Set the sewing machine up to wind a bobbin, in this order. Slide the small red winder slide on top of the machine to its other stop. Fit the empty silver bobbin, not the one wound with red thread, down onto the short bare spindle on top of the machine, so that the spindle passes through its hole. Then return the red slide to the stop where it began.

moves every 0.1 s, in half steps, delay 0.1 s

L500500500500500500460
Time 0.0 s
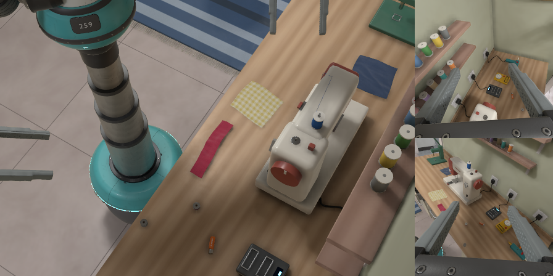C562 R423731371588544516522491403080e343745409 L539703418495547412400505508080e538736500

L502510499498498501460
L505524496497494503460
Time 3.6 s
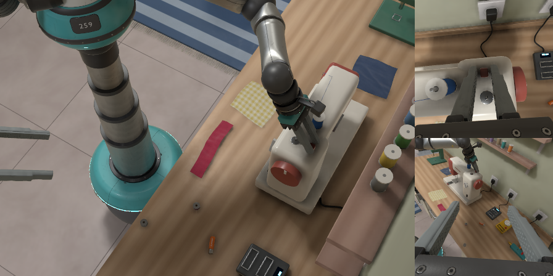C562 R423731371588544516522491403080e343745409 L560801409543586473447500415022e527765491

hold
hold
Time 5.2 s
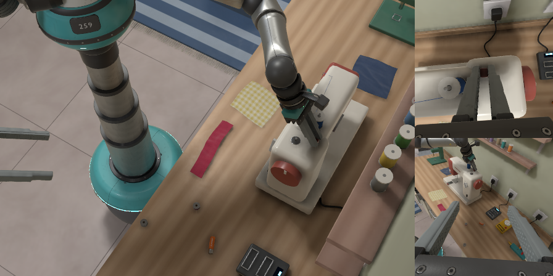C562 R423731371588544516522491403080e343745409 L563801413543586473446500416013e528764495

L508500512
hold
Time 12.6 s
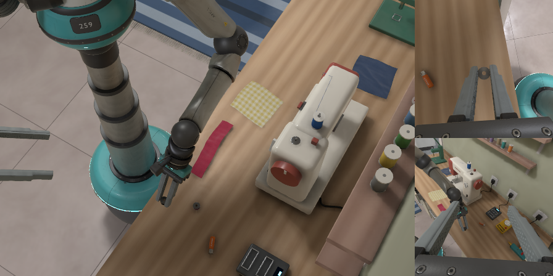C562 R423731371588544516522491403080e343745409 L468843394471586459419500559019e516778479

L565446525500470500500
L558454521500466500500
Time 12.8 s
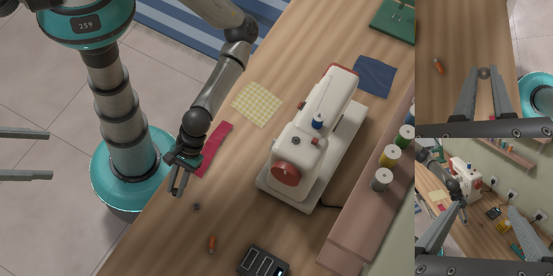C562 R423731371588544516522491403080e343745409 L476837397475586456414500551019e520774484

L553460516502464499500
L548464513502462499500
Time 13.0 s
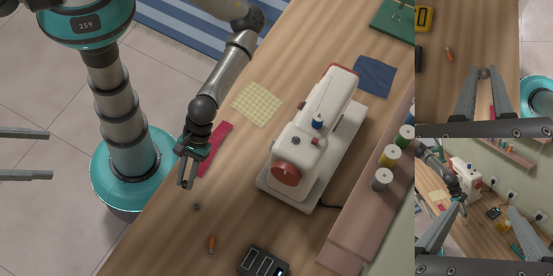C562 R423731371588544516522491403080e343745409 L482832399480586454408500539019e523771488

L546466514500464500500
L542468515500464500500
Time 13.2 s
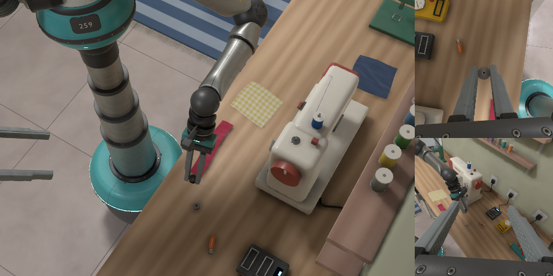C562 R423731371588544516522491403080e343745409 L487828400487587452403500525019e524770491

L542468515500464500500
L539470514500464500500
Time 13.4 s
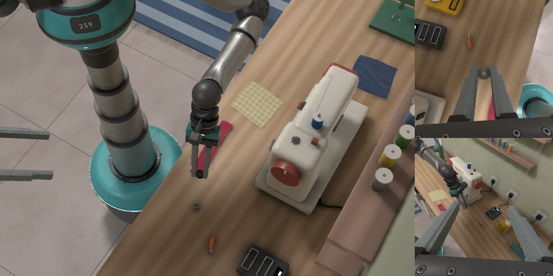C562 R423731371588544516522491403080e343745409 L490825402492586450401500515019e524769492

L539470514502464499500
L539470514501462498500
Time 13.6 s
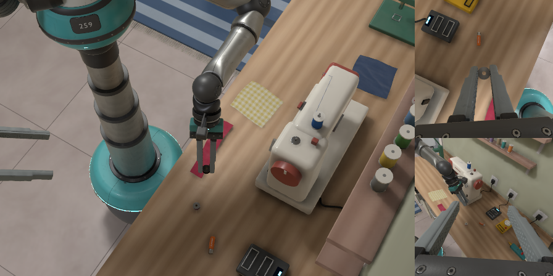C562 R423731371588544516522491403080e343745409 L495821403499586450400499501019e525768495

L539472514499462498500
L537472514500464500500
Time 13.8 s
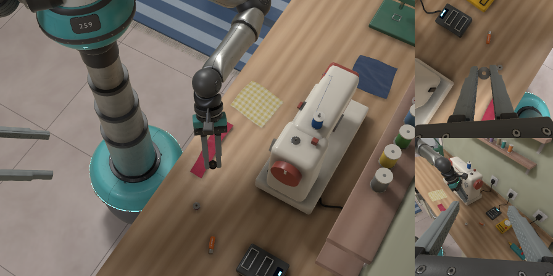C562 R423731371588544516522491403080e343745409 L499818405507587450401500487019e525768496

L538470516502464499500
L540470516502464499500
